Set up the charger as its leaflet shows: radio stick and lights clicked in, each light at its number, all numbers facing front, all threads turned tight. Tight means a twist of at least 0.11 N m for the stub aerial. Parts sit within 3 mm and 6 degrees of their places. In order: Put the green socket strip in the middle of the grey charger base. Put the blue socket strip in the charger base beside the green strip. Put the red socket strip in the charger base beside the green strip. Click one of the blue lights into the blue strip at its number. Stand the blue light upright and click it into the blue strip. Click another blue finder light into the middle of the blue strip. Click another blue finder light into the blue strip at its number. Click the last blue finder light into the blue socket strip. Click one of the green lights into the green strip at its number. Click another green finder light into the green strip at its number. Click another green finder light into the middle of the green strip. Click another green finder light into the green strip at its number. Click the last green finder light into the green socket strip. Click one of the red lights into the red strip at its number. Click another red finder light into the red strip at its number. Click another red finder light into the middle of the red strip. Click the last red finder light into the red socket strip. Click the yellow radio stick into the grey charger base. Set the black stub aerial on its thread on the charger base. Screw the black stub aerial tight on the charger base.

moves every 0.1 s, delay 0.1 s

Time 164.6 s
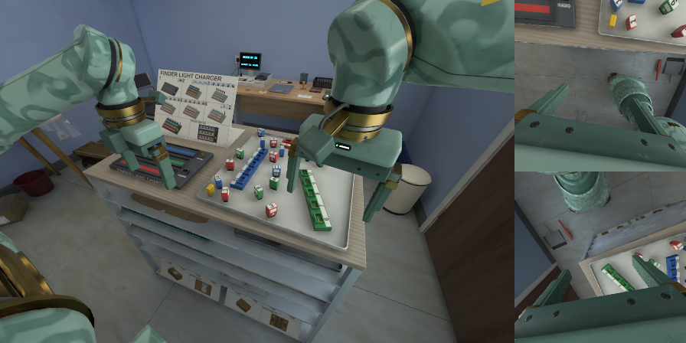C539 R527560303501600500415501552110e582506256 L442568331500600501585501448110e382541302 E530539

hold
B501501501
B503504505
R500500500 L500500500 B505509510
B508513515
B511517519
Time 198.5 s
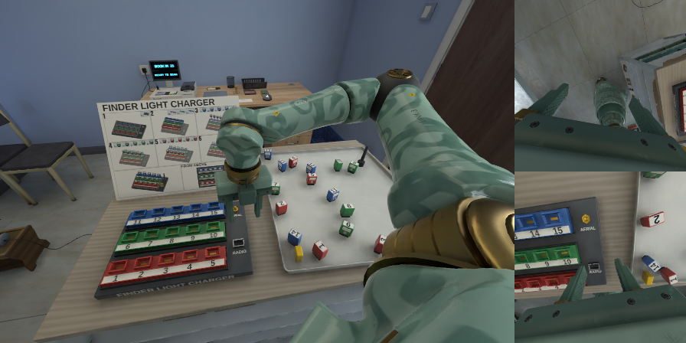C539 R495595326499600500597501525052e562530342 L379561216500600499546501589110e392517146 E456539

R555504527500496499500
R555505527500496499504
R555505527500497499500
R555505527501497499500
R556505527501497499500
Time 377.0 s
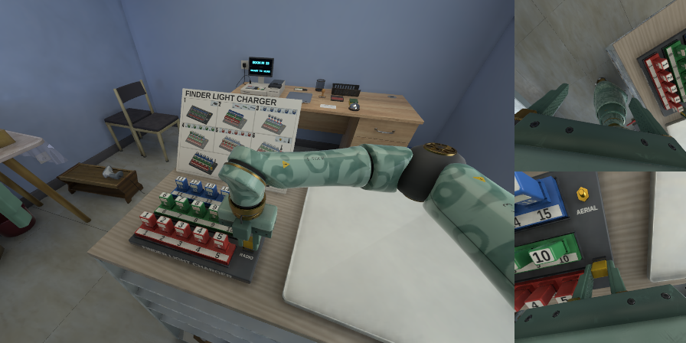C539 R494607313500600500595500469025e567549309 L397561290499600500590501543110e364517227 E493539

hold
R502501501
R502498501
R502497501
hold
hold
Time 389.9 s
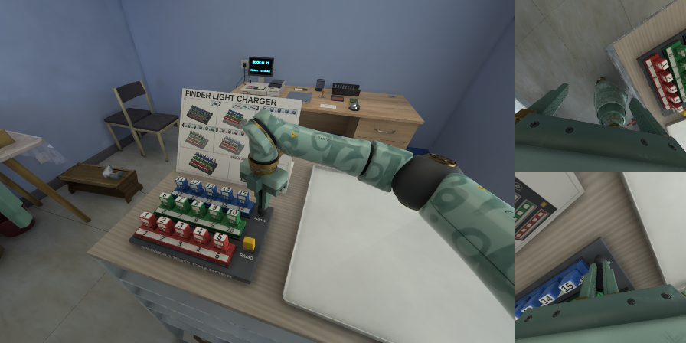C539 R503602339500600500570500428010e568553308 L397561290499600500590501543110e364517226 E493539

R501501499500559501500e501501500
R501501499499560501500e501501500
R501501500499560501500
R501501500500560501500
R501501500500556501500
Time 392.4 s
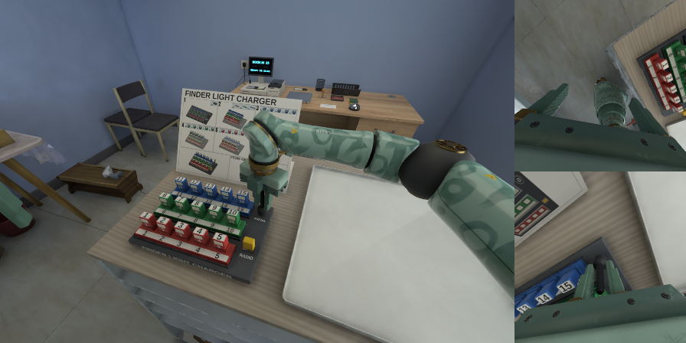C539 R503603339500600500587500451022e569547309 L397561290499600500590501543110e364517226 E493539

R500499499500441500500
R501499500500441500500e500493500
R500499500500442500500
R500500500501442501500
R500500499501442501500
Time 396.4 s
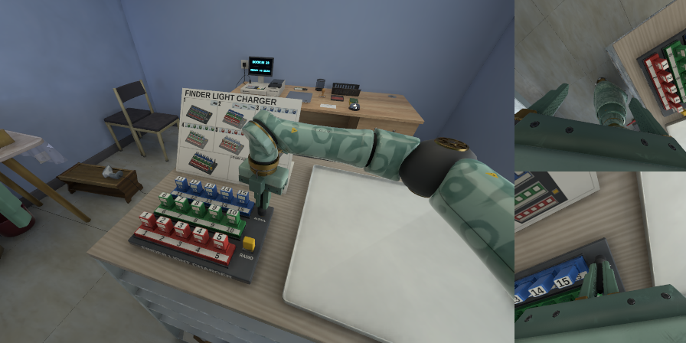C539 R503603339501600500584500446010e569547309 L397560290499600500590501543110e364517226 E493539

R500500499499559501500
R500500499500559501500
R500500499500558501500
R500500499499559501500e498517497
R500500500499558501500
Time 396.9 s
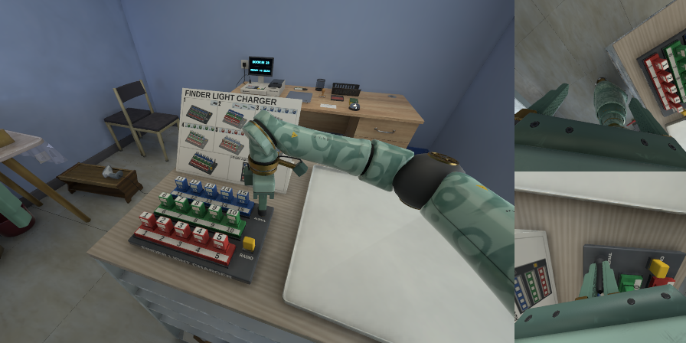C539 R503603339501600500488500401010e568553308 L397561290499600500590501543110e364517226 E493539

R500500500500555501500
R501500500500534501500
R501500500500512501500
hold
hold
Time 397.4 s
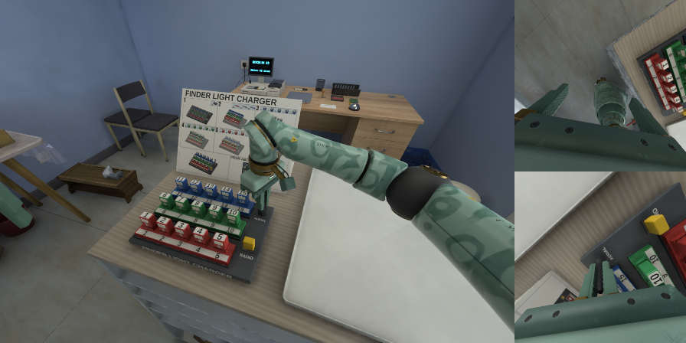C539 R503603339500600500431500428010e567559307 L397561290499600500590501543110e364517226 E493539

R501500500500500500512
hold
hold
R500500499
R499500499500495501500
R500499499500475500500
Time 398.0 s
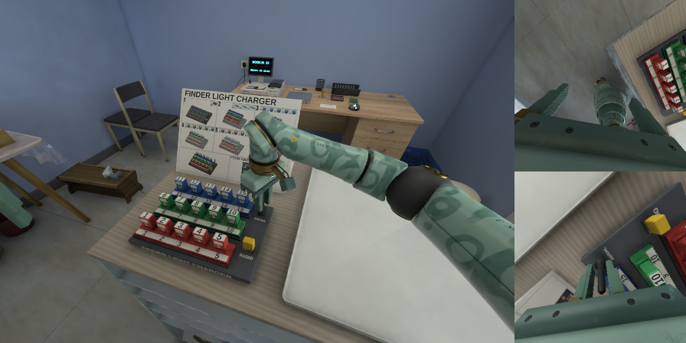C539 R503603339500600500431500428022e567559307 L397561290499600500590501543110e364517226 E493539

R500499500501453500500
R500499500501443500500
R500500499500441500500
R500499499500442500500
R500499500500441500500
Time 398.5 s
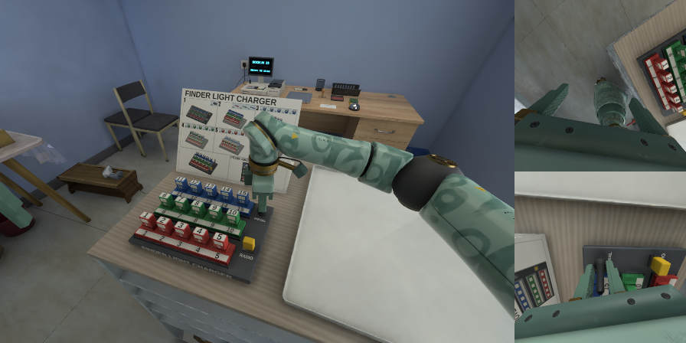C539 R503603339500600500504500400022e568553308 L397561290499600500590501543110e364517226 E493539

R500499500500441500500
R500499499501441500500
R500499499501441501500e501492501
R501499500500441500500
R501500500500441500500
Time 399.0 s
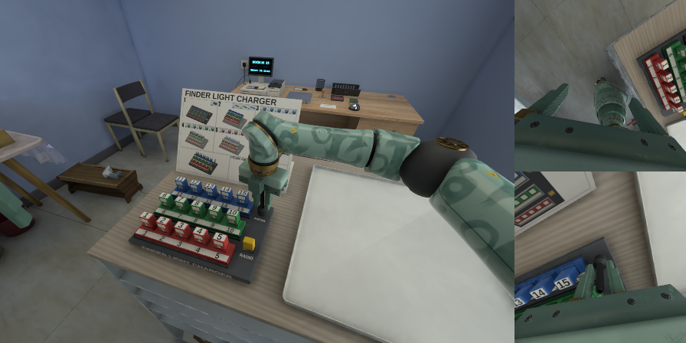C539 R503603339500600500592500460022e569546309 L397561290499600500590501543110e364517226 E493539

R500499500501441500500
R500499499501441500500
R500499499500442500500
R500499500500442500500
R500499500500442501500
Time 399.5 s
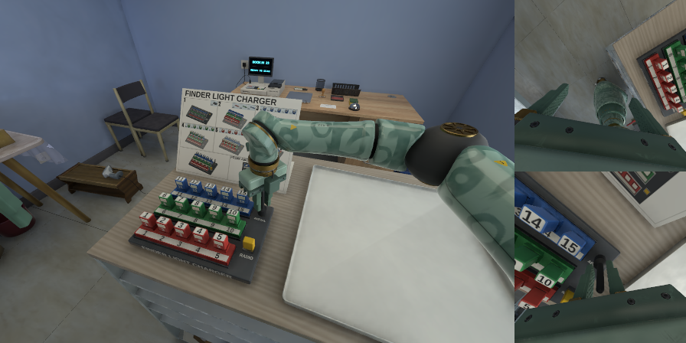C539 R503603339501600500576500565022e569540309 L397561290499600500590501543110e364517226 E493539

R500499499500442501500
R500500499501441500500
R500499500501441500500
R500499500500442500500
R500499500500442500500
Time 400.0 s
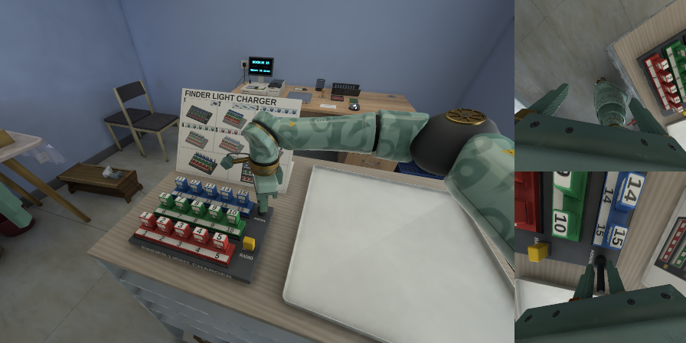C539 R503603339500600500475500597022e568535309 L397561290499600500590501543110e364517226 E493539

R500500499501441500500
R500499499501442500500
R500499500500441500500
R501500500500441500500
R500499500500446500478
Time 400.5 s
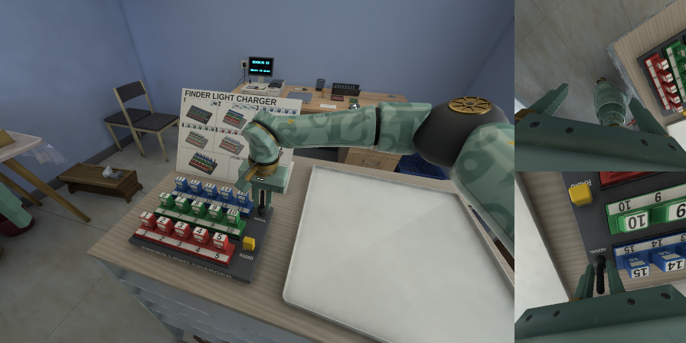C539 R503603339500600500402500520022e567531309 L397561290499600500590501543110e364517226 E493539

R500499499500466500500
hold
hold
R500499499500504500500
R500499499500525500500
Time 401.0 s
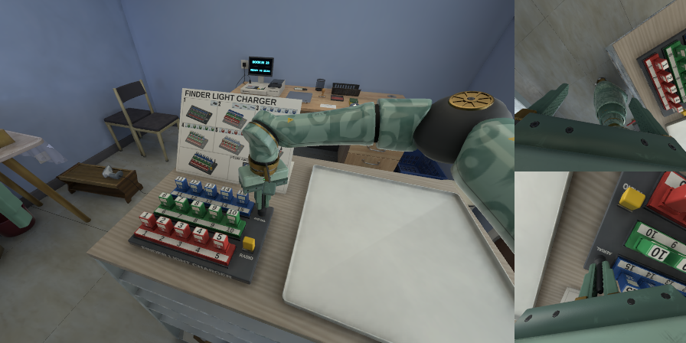C539 R503603339500600500405500469010e566530308 L397561290499600500590501543110e364517226 E493539

R500499499500547500500e502508501
R500499499500557501500
R500499499500559501500
R500499499499558501500
R500500499499559501500
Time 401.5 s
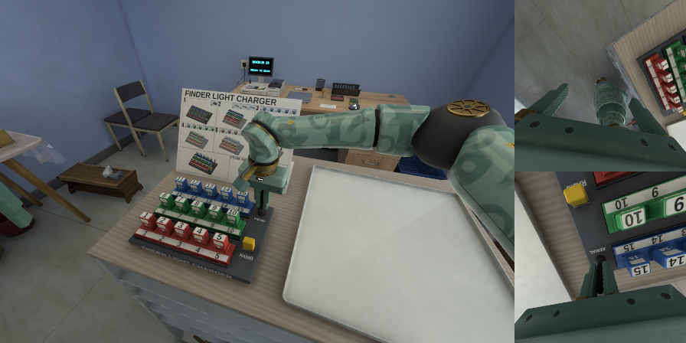C539 R503603339501600500412500547010e567533309 L397561290499600500590501543110e364517226 E493539

R500500499500559501500
R500500499499559501500
R500500499499559501500
R500499499500559500500
R500500499499558500500
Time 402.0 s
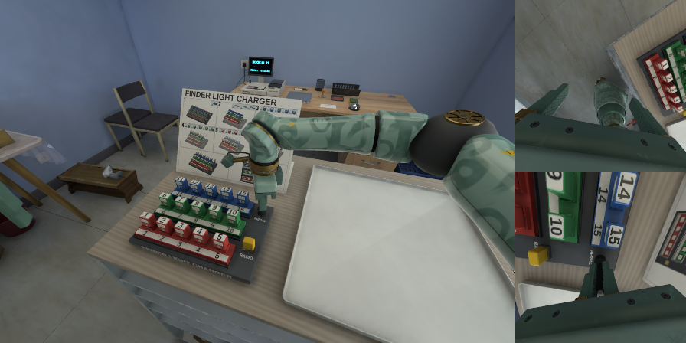C539 R503603339500600500504500600010e568536309 L397561290499600500590501543110e364517226 E493539

R500500499499558501500e503513500
R500500499500559500500
R500500499499560500500
R500500499499559501500
R501500499499558500500
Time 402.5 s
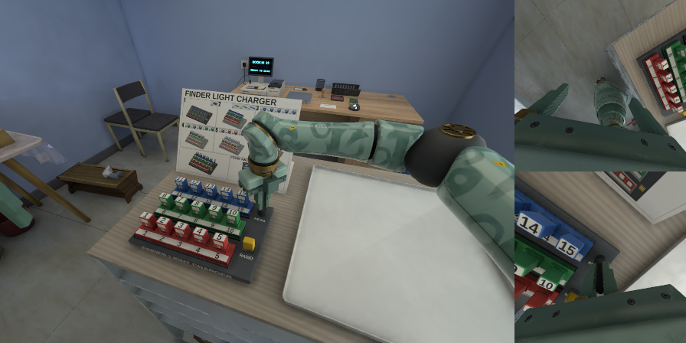C539 R503603339500600500591500541010e568542309 L397561290499600500590501543110e364517226 E493539

R501500499499558500500
R500500499499560501500
R500500499499559501500e500516499
R500500499499558501500
R500500499499558501500
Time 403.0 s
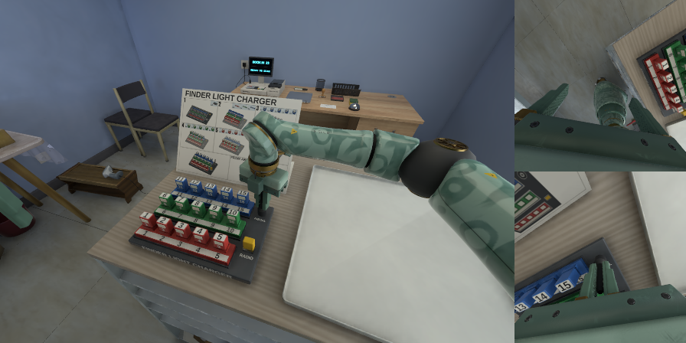C539 R503603339501600500577500436010e569548309 L397561290499600500590501543110e364517226 E493539

R500500499499559501500
R501500499499559501500
R501500499500559501500
R501500500500559500500
R501500500499555501500
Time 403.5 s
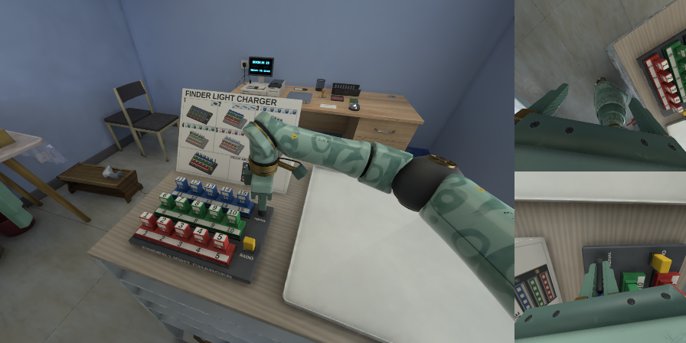C539 R503603339500600500477500403010e568555308 L397561290499600500590501543110e364517226 E493539

R501500500500534501500
R501500500500512500500
R501500500500502500500
hold
R501500500500500500512
